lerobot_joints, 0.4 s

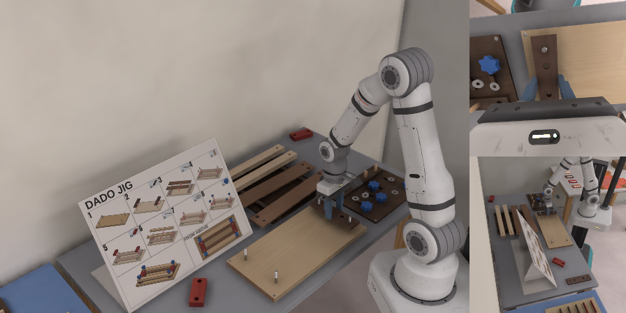R joints 68 18 134 -1 32 -9, 190 -321 899, -4 7 -100, 85 53 0, 41. Torso joints 492. Base. Camera 665 849 1922, -12 -83 -55, -98 17 -4
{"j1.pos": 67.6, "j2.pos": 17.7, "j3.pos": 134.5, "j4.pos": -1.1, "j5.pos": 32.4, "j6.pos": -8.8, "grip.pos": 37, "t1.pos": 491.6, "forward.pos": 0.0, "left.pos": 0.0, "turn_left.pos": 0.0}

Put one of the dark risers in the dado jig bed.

{"j1.pos": 67.5, "j2.pos": 18.3, "j3.pos": 134.6, "j4.pos": -1.2, "j5.pos": 31.6, "j6.pos": -8.7, "grip.pos": 29, "t1.pos": 491.6, "forward.pos": 0.0, "left.pos": 0.0, "turn_left.pos": 0.0}
